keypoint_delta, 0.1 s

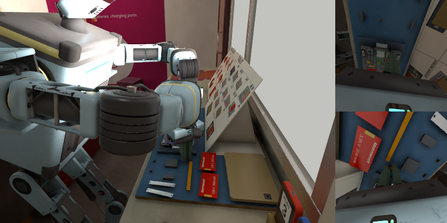R 44 430 600, 0 100 0, -87 0 -49, 10. L 74 393 834, 0 100 0, 98 0 -22, 0. Base. Camera 460, -2 40 92, 100 4 0

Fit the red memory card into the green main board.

R501480508496499496503499502 L510494523520499485480499516 B500500500
